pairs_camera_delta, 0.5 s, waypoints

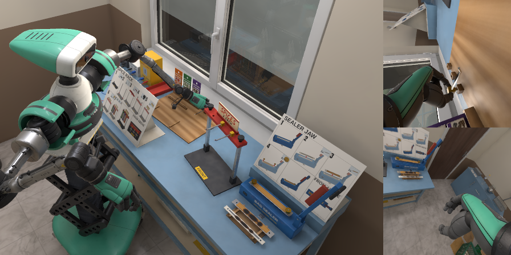R -205 231 1016, -4 75 66, 98 17 -14, 38, tips 15 21 124, 23 73 126, 6 73 125, -10 40 66, -21 39 59. L 88 -119 2044, 52 19 83, -68 -49 54, 2, tips 15 -33 124, 19 -58 125, 7 -43 72, -10 -40 63, -21 -39 57. Base. Camera 1317, 4 -75 -66

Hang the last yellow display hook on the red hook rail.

R: position x=+0 y=+0 z=+0 thumb thumb_x=+0 thumb_y=+0 thumb_z=+0 middle middle_x=+0 middle_y=+1 middle_z=+0 ring ring_x=+0 ring_y=+0 ring_z=+0 little little_x=+1 little_y=+0 little_z=-1 | L: position x=+0 y=-27 z=-23 grip=-2 thumb thumb_x=+3 thumb_y=-24 thumb_z=-10 index index_x=+1 index_y=+23 index_z=-11 middle middle_x=+0 middle_y=+0 middle_z=-5 ring ring_x=+0 ring_y=-1 ring_z=-5 little little_x=+0 little_y=-1 little_z=-3 | base forward=+0 left=+0 turn_left=+0.0
